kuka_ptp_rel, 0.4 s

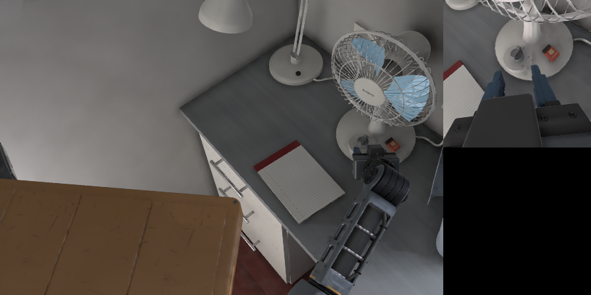R joints 93 50 -62 82 73 -64 -37, 795 -493 101, 76 8 -64, 10 -99 0, 46. Torso joints 295. Camera 145 -376 1092, 53 21 -82, 16 -98 -15

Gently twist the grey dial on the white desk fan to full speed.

PTP_REL {A1 -4.71, A2 0.85, A3 2.87, A4 -9.29, A5 8.42, A6 0.31, A7 -12.72}
